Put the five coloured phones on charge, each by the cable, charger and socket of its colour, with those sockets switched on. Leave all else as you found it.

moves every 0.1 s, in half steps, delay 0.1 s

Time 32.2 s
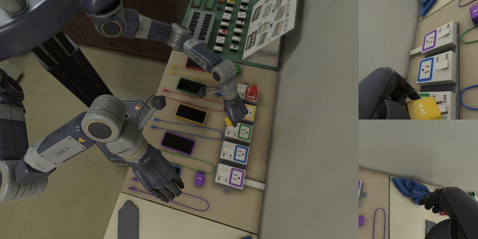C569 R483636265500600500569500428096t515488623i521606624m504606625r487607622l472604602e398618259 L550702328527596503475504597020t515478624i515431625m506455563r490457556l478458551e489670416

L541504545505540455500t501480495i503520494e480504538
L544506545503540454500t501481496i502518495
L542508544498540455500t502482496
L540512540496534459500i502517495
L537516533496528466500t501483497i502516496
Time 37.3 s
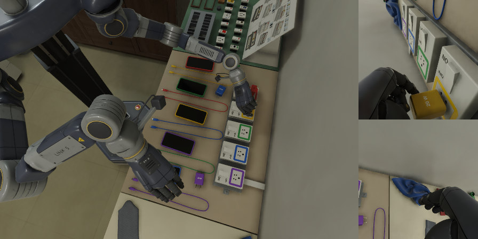C569 R483636265500600500569500428096t515488623i521606624m504606625r487607622l472604602e398618259 L575711344573565478528500596035t515488624i515419625m506457573r490459564l479461558e482676421

L506524498
L499528498r500501501
L497540502
L499544503
L499540503
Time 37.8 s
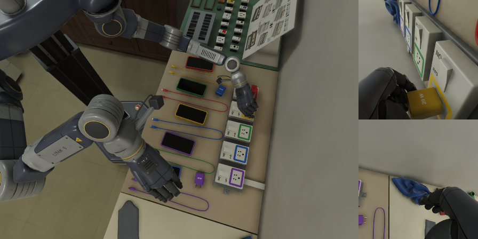C569 R482635265500600500569500428096t515488623i521606624m504606625r487607622l472604602e398618259 L577714343574563478528501596036t515488624i515419625m506456571r490460566l479461560e483676417

L499534503m500501504
L498514504m500501505
L490494507e496496519
L467484513m499500505
L442480521502500496500
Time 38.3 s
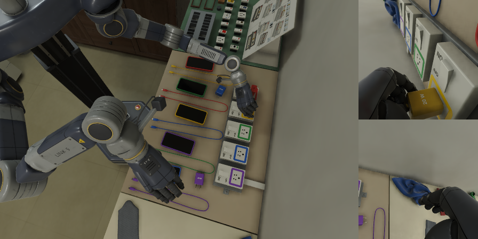C569 R484636265499600500569501428096t515488623i521606624m504606625r487607622l472604602e398619259 L574713344573565479528500596035t515488624i515419625m506457576r490460566l479461560e481677421

L428484533507500495500m500500499
L426498541514500495500
L442512543517500496500e452512533
L461522539517500496500m500500499e464506525
L478528525510500498500
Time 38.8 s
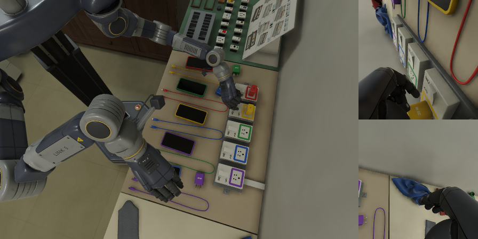C569 R483635265500600500569500427096t515488623i521606624m504606625r487607622l472604602e398618259 L559713354576564485528490596035t515488624i515419625m506457575r490460566l479461560e469681430

L491532508504500499500
L497528502
L497530502
L498512501
L498492501i503499501
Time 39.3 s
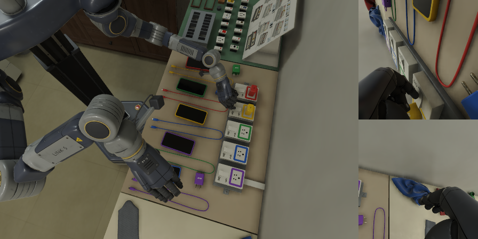C569 R483635265500600500569500428096t515488623i521606624m504606625r487607622l472604602e398618259 L557717356577562486527488595035t515488624i513419625m506457575r490460566l479461560e464683430

L500464500
L500438500i503499501
L497438499i500501500
L496454501i499501500e518478512
L497476499e513486508
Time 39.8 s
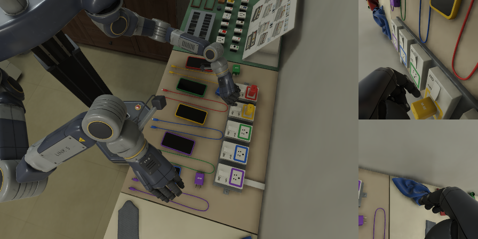C569 R483636265500600500569500428096t515488623i521606624m504606625r487607622l472604602e398618259 L557706356576563487528486595035t515488624i516419626m506457575r490460566l479461560e467680433

hold
hold
L498498501
L497498502500500500500
L497498507501496504500t500492500i500508499m500500499l500500499
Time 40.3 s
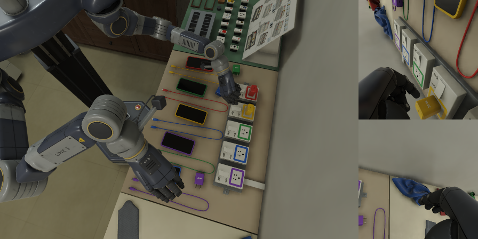C569 R484636265500600500569500428096t515488623i521606624m504606625r487607622l472604602e398618259 L557705356576564487528486595035t515488624i515419626m506457575r490460566l479461560e469678434

L499498513500490510500t500498501i500502500m500499500l501500500
L500500522500482517500t501488499i501511498m500500499r500500499l500500499
L501502533498472526500t500502500i500497500m500500501r500500501l501500500
L504502544497464534500
L505502550496460539500r500500501
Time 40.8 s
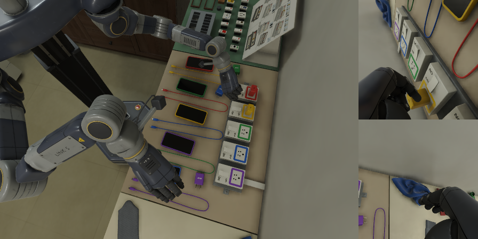C569 R483636265500600500569500428096t515488623i521606624m504606625r487607622l472604602e398618259 L558706363565576499512491599025t515481624i515425625m506457574r490460566l479461559e470677435

L508502553492458542500
L507502556489458540500
L507502556486458539500m500500499e512482506
L505500557483456536500e510484508
L505500557480456534500e503492508
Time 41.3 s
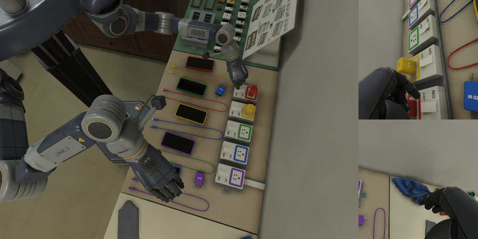C569 R483636265500600500569500428096t515488623i521606624m504606625r487607622l472604602e398618259 L559708378529595509474498597032t515485624i515421625m506457574r490460566l479461559e474673436

L507502559477458533500
L506504561473458531500
L504504563472458529500
L503504561469458526500
L503504561467458523500
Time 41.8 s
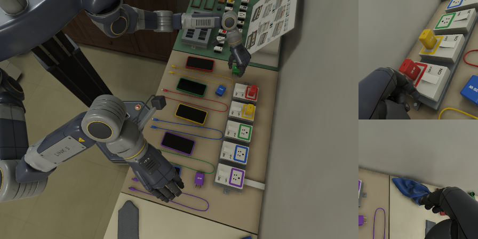C569 R483636265500600500569500428096t515488623i521606624m504606625r487607622l472604602e398619259 L560709395498599490437507577032t515485624i515421625m506457574r490460566l479461559e473672438

L502508562465458519500
L502510562464458518500
L501514560461458515500e474516501
L499518559461458510500e471518501
L498518553466462507500
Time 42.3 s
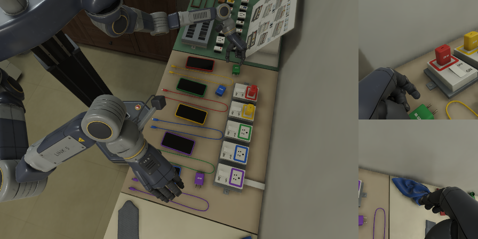C569 R483636265500600500569500428096t515488623i521606624m504606625r487607622l472604602e398618259 L561713412494586449408516537032t515485624i515421625m506457574r490460566l479461559e465677438

L498516543472468505500
L498512528480478502500
L497506517488488501500
L497500507496494501500
L497498502
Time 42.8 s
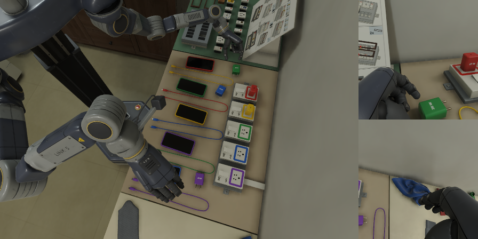C569 R483636265500600500569500428096t515488623i521606624m504606625r487607622l472604602e398619259 L561715418503576435403517516032t515485624i515421625m506457574r490460566l479461559e461681437

hold
L497498499
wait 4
L502500496
L506504491
L511510485
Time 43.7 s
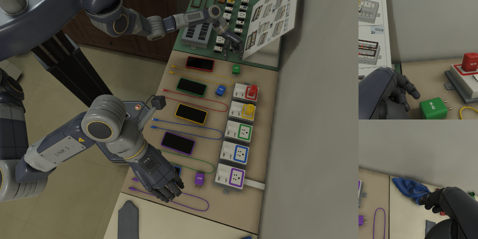C569 R483636265500600500569500428096t515488623i521606624m504606625r487607622l472604602e398619259 L562716418503576435403517516032t515485624i515421625m506457574r490460566l479461559e461681437

L515514480500498500500
L516518477
L513524476498498501500
L508524477
L504524481
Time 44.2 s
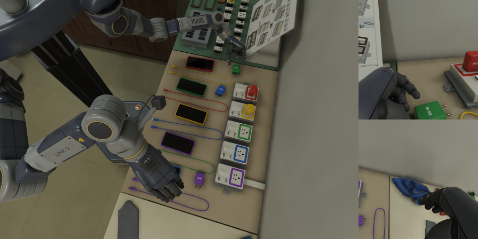C569 R483636265500600500569500428096t515488623i521606624m504606625r487607622l472604602e398619259 L566721412503575434403517515032t515485624i515421625m506457574r490460566l479461559e466681433

L501520484
L498514487
L497508492
L498504497
L498504497
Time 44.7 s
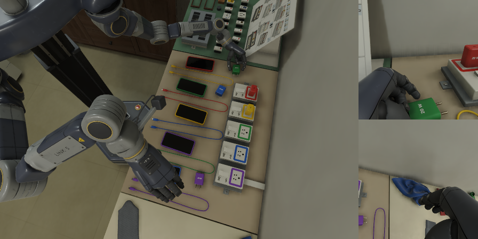C569 R483636265500600500569500428096t515488623i521606624m504606625r487607622l472604602e398618259 L567726409503575434403517515032t516485624i515421625m506457574r490460566l479461559e466682431

hold
hold
Lt498496500i500504500
Lt498494500i500507500
Lt499485498i501514498m500500499r500500499l500500499
L497500499501500497500t501465490i504533490m500500497r500500497l500500498
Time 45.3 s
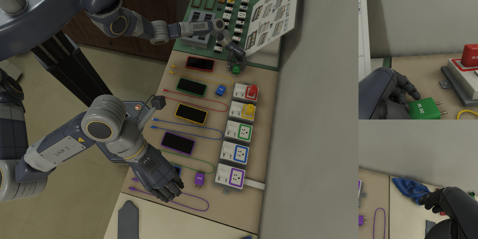C569 R483636265500600500569500428096t515488623i521606624m504606625r487607622l472604602e398619259 L567726408503575434402517515028t517483624i515424625m506457574r490460566l479461559e466682431

Lt504450476i508547475m500500497l500500497
Lt505450474i509548473m500500497r500500497
Lt504455479i508544478m500500497r500500497l501499497
Lt503464485i507540483m500500497r500500497
Lt501475491i505534488m500500497r500500497l501499498
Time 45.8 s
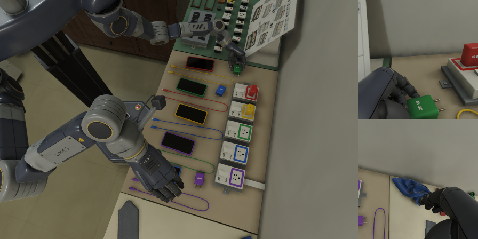C569 R483636265500600500569500428096t515488623i521606624m504606625r487607622l472604602e398619259 L567726408504575434403517515016t517473623i514427625m506457570r490460562l479461556e466683431

Lt500482495i504526494m500500497r500500497l500500498
Lt499487497i503519496m500500497l500500498
Lt499488497i503516497m500500497r500499497l500500498
Lt499489498i502513498m500500497l500499498
L497494499t499489498m500499498
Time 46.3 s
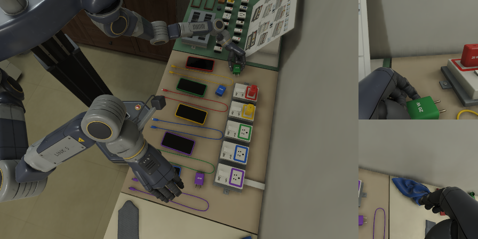C569 R483636265500600500569500428096t515488623i521606624m504606625r487607622l472604602e398618259 L567726408504575434403518515019t516476624i514429625m506456565r490460558l479460553e466682431

L497484499t499486497i502516496r499499499
L496468501t501485496m500499499l500499499
L490454502i502513497r500498499e487496516
L485446503t502486497i502512497
L483448504t502481496i503516496r500498499
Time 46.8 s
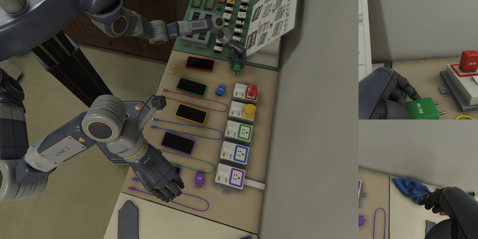C569 R484636265500600500569500428096t515488623i521606624m504606625r487607622l472604602e398618259 L566720408504575434403518515020t515478624i515430625m506455563r490459556l478458551e464682433

L485460503t502476493i503522493
L490474502t503471491i504527491
L492486503t503469489i504530489
Lt504466488i505532488
L497498499t504466487i506532487
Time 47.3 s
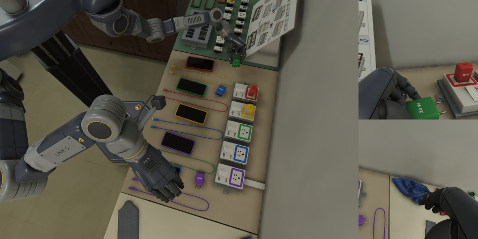C569 R483636265500600500569500428096t515488623i521606624m504606625r487607622l472604602e398618259 L563711409504575434403518515019t516477624i514430625m506455562r490457556l478458551e461682435

Lt504468489i505530489
Lt504471490i502528490
L497492492504504499500t503473492i504525492
L499482484509510499500t503476493i501523493
L500468468517518496500t503477493
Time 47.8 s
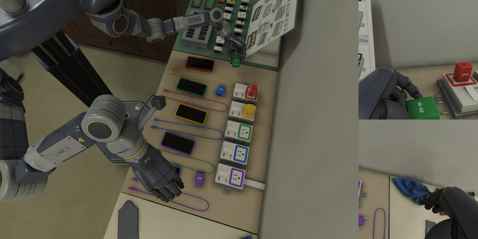C569 R483636265500600500569500428096t515488623i521606624m504606625r487607622l472604602e398618259 L563711409503576435403517516019t516476624i518430625m506455562r490457556l478458551e461682435

L500456454524528493500t503478494i503521494
L497448439533536492500t502482496i502517496
L497444429538540488500t501490498i501509498
L497452422536542485500t501488497i501511497
L496464417534544482500t502485497i502513497
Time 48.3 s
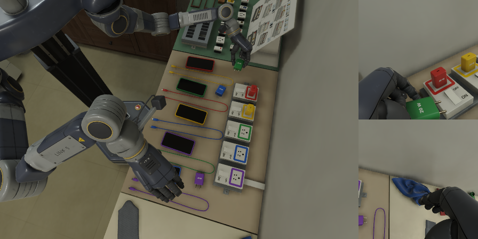C569 R483636265500600500569500428096t515488623i521606624m504606625r487607622l472604602e398618259 L563700396494590458413516547020t517477624i515429625m506455562r490457556l478458551e470675437

L494478414533544477500t502479495i503520495
L495488411531542474500t503469490i505529490m500500501
L492494408527542472500t503467488i505532488
L492496408524542468500t502476492i502524492m500499499
L491498409522542465500t502478493i500523493e529488475
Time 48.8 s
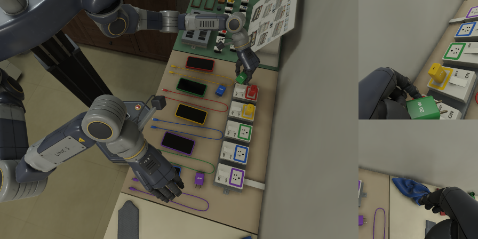C569 R483636265500600500569500428096t515488623i521606624m504606625r487607622l472604602e398618259 L563695372504599489444512582019t517476624i519429625m506455563r490457556l478458551e481669432

L489498410519542465500t502482495i500519495
L490498412517542464500t502479494i502521494
L490500412513542462500t502476493i502523493m500500501
L490506415509542460500t502474492i503526492
L491512416506542459500t502472491i504528491
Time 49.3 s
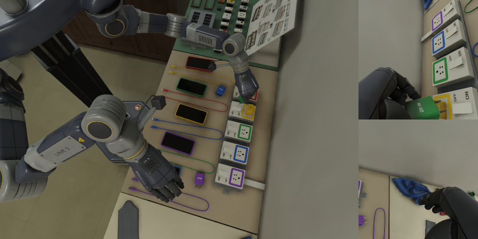C569 R483636265500600500569500428096t515488623i521606624m504606625r487607622l472604602e398618259 L562695348536593499485507599020t517476624i514429625m506454562r490457556l478458551e487667425

L490520419501542460500e504514471
L492528425499542460500t502473492i505526492
L497534436498538465500t501475492i504524492
L501536446497530471500t501477493i504522493
L505532462495522479500t500478494i503521494
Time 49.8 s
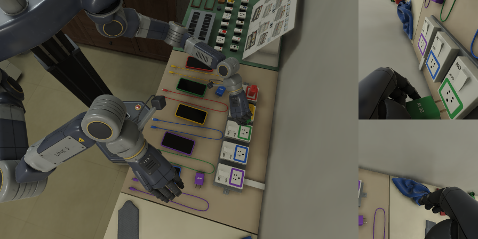C569 R483636265500600500569500428096t515488623i521606624m504606625r487607622l472604602e398618259 L562702325564575480526503596019t518476624i515430625m506454563r490457556l478458551e488672417

L506524477496514488500t499485497i502514497
L505514489500506493500t499492498i501509498
L502506496t499491498
L500500500
Lt500488497i502512497
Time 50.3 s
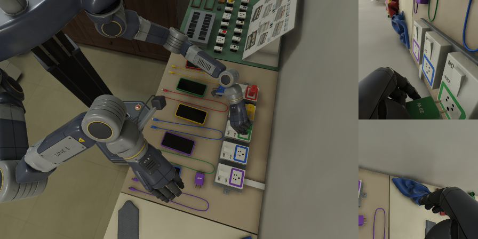C569 R483636265500600500569500428096t515488623i521606624m504606625r487607622l472604602e398618259 L564708319569567472537501593021t517477624i515429625m506454563r490457556l478458551e487675412

L497498499t500484496i502515496
Lt500483496i502516496
Lt500481495i502518495
Lt501480495
hold
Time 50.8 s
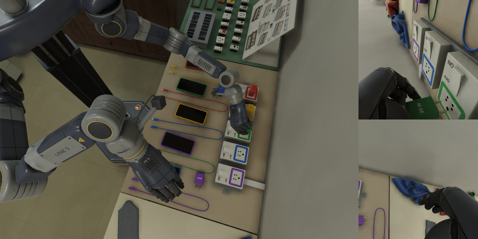C569 R483636265500600500569500428096t515488623i521606624m504606625r487607622l472604602e398618259 L565708319569567472537501593020t517477624i515430625m506454563r490457556l478458551e487675411

L496498501
L496502501501498497500t501481495
L494506499501498494500
L494506499501498494500
L496506501502498496500
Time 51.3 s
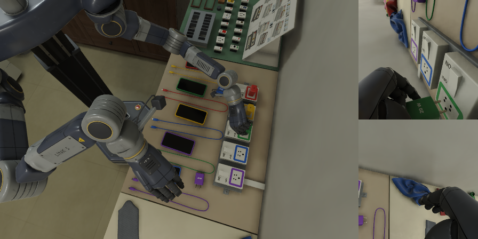C569 R483636265500600500569500428096t515488623i521606624m504606625r487607622l472604602e398618259 L564709318571565473536500593020t517477624i515430625m506454563r490457556l478458551e486676411

L496508501
L497510499t501482496i503517496
L497512499t500479494i503520494m500501500
L498512501t501474492i504525492
L497514502t502473492i504526492
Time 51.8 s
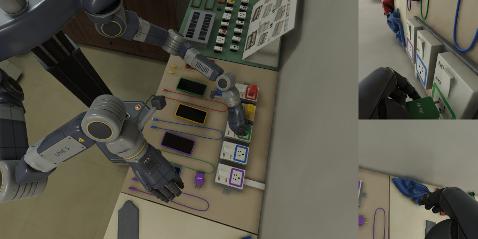C569 R483636265500600500569500428096t515488623i521606624m504606625r487607622l472604602e398618259 L564712319572564473535499594019t516476624i514430625m506455563r490457556l478458551e485677411

L498514504t504467488i506531488
L500516507t505462485i506537485
L502520510t505459482i503543479
L503522515t507457478i495549472
L505516514t513454474i505553467
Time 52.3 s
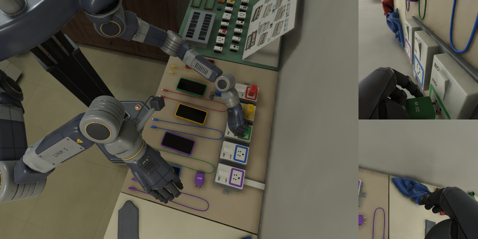C569 R483636265500600500569500427096t515488623i521606624m504606625r487607622l472604602e398618259 L564714319572564473535499594017t512473623i517427625m506455563r490457556l478458551e484678411

L504510509t513451471i509555466
Lt512454473
Lt512456474i511558467
hold
hold
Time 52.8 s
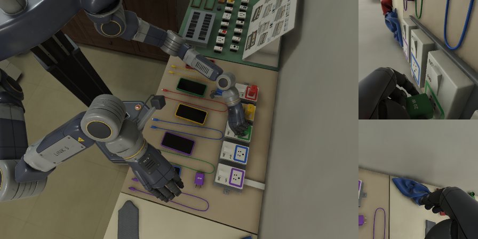C569 R483636265500600500569500428096t515488623i521606624m504606625r487607622l472604602e398618259 L565715321572564473536499593014t513468622i515422623m506455563r490457556l478458551e484678411

L497506499t506477491i504535491
L497504499t500499500i500500501
L497502499t500501500i501498501
L497500499500498500500t501500499i502495500e506494501
L496496498t501502499i501496500
